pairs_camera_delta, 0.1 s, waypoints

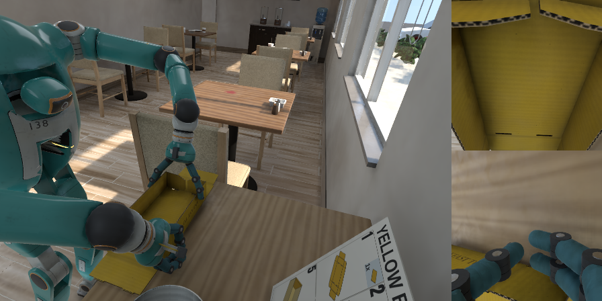R -108 231 611, 31 48 82, -28 87 -40, 4, tips 0 -11 146, 12 10 147, -12 10 147. L -150 115 796, -17 97 17, 95 21 -25, 126, tips 0 82 142, 12 -79 144, -12 -77 145. Base. Camera 553, 6 -87 -48

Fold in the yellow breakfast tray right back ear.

R: position x=-30 y=-6 z=+8 rotation rx=-1.8 ry=+1.1 rz=+1.6 grip=+1 thumb thumb_x=+0 thumb_y=+0 thumb_z=+0 index index_x=+0 index_y=+0 index_z=+0 middle middle_x=+0 middle_y=+0 middle_z=+0 | L: position x=-2 y=+3 z=+2 rotation rx=+0.0 ry=+0.1 rz=+0.0 grip=-1 thumb thumb_x=+0 thumb_y=-8 thumb_z=+4 index index_x=+0 index_y=+4 index_z=+1 middle middle_x=+0 middle_y=+6 middle_z=+2 | base forward=+0 left=+0 turn_left=+0.0
